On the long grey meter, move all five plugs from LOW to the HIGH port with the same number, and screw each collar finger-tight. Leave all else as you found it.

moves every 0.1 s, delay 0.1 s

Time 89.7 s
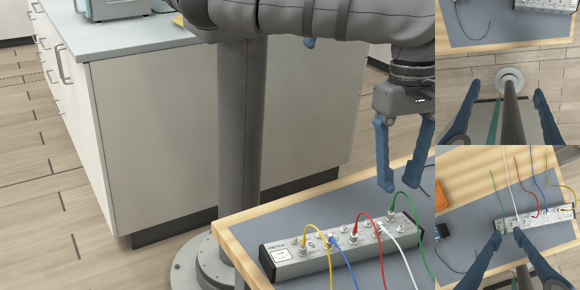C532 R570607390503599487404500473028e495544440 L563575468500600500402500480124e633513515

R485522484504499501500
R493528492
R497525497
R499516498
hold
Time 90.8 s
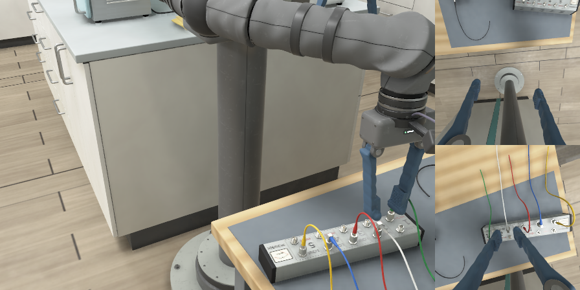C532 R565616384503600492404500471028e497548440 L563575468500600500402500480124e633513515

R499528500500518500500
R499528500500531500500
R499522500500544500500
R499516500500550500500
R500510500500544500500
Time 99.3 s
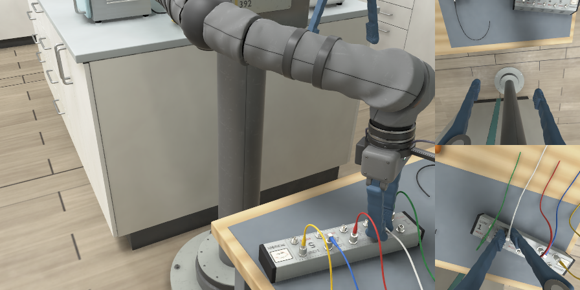C532 R565627384507600495444500417010e496554440 L563575468500600500402500480124e633513515

hold
hold
hold
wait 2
R499500500500500500510
hold
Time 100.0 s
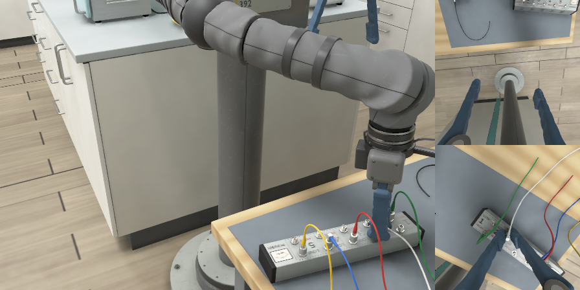C532 R565627385508600497458500409010e497554440 L563575468500600500402500480124e633513515

hold
hold
hold
R501500500
R501500500500509500500
R500500500500526500500
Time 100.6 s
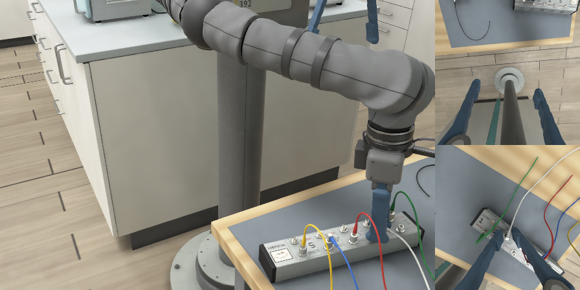C532 R565627384508600497458500409020e496554440 L563575468500600500402500480124e633513515

R500500500500543500500
R499500499500556500500
R500500499500563500500
R500500500500566500500
R499500500500567500500
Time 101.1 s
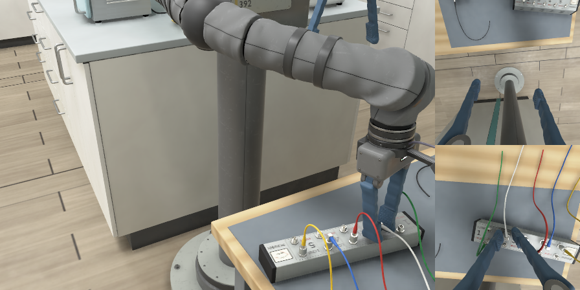C532 R565627384504600493413500451020e497554440 L563575468500600500402500480124e633513515

R499500500500567500500
R499500500500560500500
R500500500500549501500
R499500500500534501480
hold
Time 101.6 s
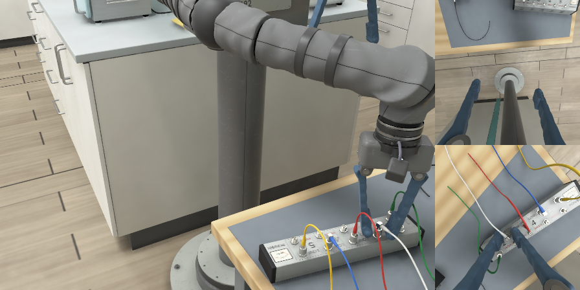C532 R565627384498600492403500524020e501555442 L563575468500600500402500480124e633513515

hold
hold
hold
hold
R500500500500491500500e495504498
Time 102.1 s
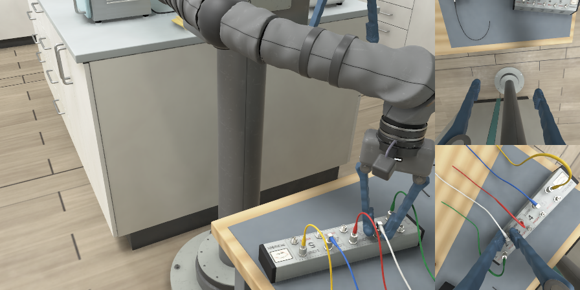C532 R565627384496600492408500539010e503555443 L563575468500600500402500480124e633513515

R501500500500475500500
R501500500500457500500
R501500500500444500500
R501500500500437499500
R501500500500435499500
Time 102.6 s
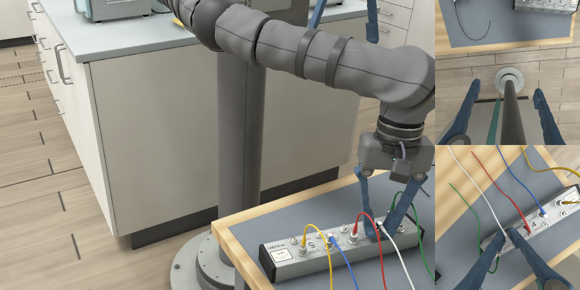C532 R565627384499600491400499504010e500555442 L563575468500600500402500480124e633513515

R501500501500434500500
R501500501500433500500
R500500501500439500500
R500500501500451500500
R500500500500466500510
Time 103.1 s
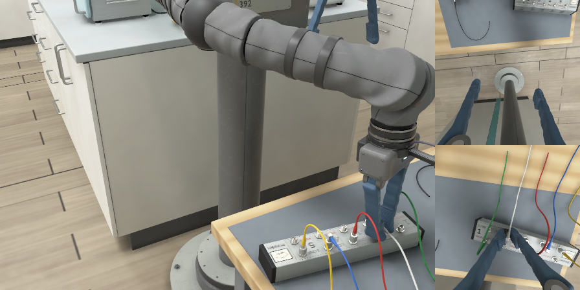C532 R565627384507600495439500421010e496554440 L563575468500600500402500480124e633513515

hold
hold
hold
hold
hold
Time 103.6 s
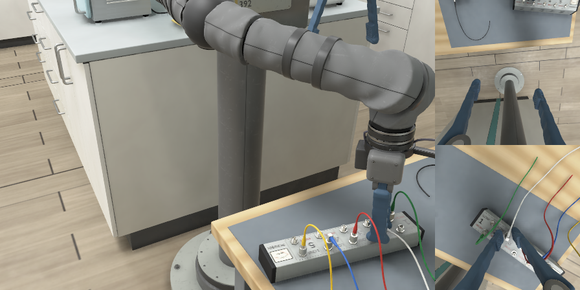C532 R565627384508600497458500409020e497554440 L563575468500600500402500480124e633513515

R500499500500509500500
R500500500500526500500
R499500500500543500500
R499500500500556500500
R499500499500562500500
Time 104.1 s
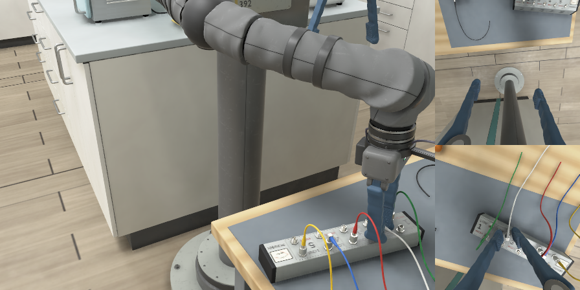C532 R565627384506600494429500430020e496554440 L563575468500600500402500480124e633513515

R499500499500565500500
R500500500500567500500
R499500500500567500500e513505506
R499500500500561500500
R499500500500549500500
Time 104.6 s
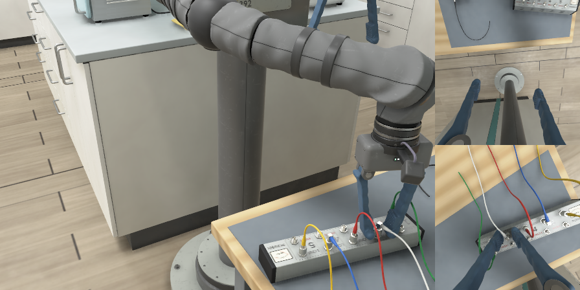C532 R565627384500600492400500502020e499555441 L563575468500600500402500480124e633513515

R499501500500534501480
hold
hold
hold
R500500500499501500500
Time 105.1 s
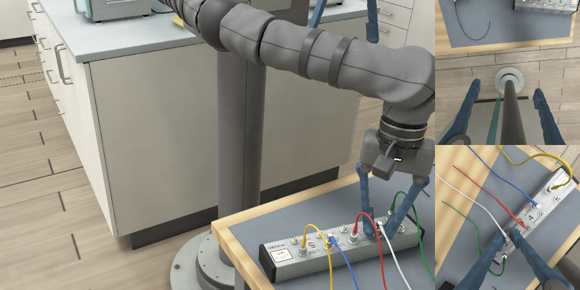C532 R565627384496600492408500539010e503556443 L563575468500600500402500480124e633513515

hold
R500500500500491500500
R500500500500474500500
R501500500500457500500
R501499500500444500500
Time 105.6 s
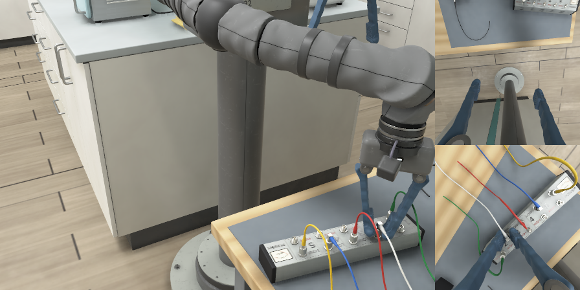C532 R565627384498600492404500526010e502556442 L563575468500600500402500480124e633513515

R501499500500437500500
R501499500500435500500
R501499501500434500500
R500499501500433500500
R500499501500439500500
